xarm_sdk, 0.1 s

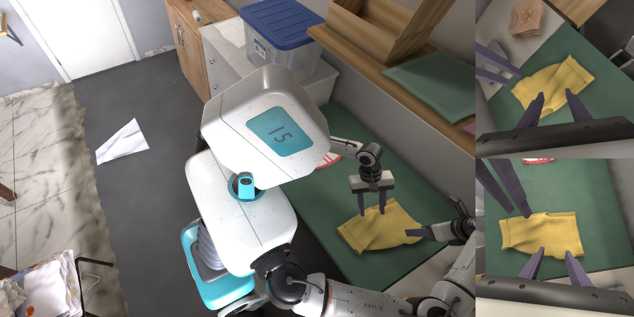R 590 -275 550, 3 33 -94, 97 -25 -6, 54. L 504 -147 549, 9 -41 -91, -85 45 -29, 55. Base. Camera -81 -307 1452, 23 54 -81, 90 -44 -4
right.set_servo_cartesian([589.7, -274.8, 549.5, -176.5, -19.1, 74.2])
right.set_gripper_position(357)
left.set_servo_cartesian([503.9, -146.6, 549.3, -162.2, -18.0, -123.5])
left.set_gripper_position(365)
base.move(0.0, 0.0, 0.0)

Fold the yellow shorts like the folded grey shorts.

right.set_servo_cartesian([584.1, -269.2, 547.7, -177.8, -18.1, 79.1])
right.set_gripper_position(377)
left.set_servo_cartesian([514.3, -147.2, 547.6, -165.7, -21.7, -114.7])
base.move(0.1, 0.0, 0.0)
